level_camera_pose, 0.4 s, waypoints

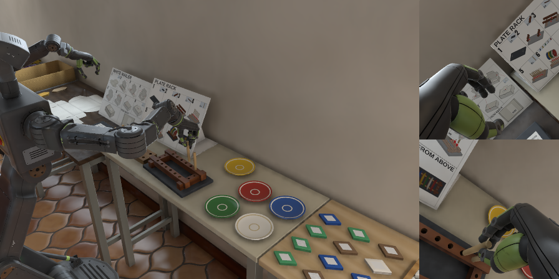R -120 826 1436, -1 100 0, 77 1 64, 5, tips 15 34 124, 24 55 126, 7 53 125, -10 42 59, -22 41 54. L -608 652 1844, 16 98 8, -86 18 -48, 44, tips 15 -17 124, 24 -76 126, 6 -76 125, -10 -40 66, -22 -39 59. Base. Camera 998, -2 49 87, 100 3 0
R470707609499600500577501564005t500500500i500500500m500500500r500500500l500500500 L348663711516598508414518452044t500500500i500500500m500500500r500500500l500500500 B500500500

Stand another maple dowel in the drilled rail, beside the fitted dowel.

R471708609500600501577500564000t501503499i499497499m500499500r500499500l501499499 L348663711516598508414517452045t500501500i500500499l501500500
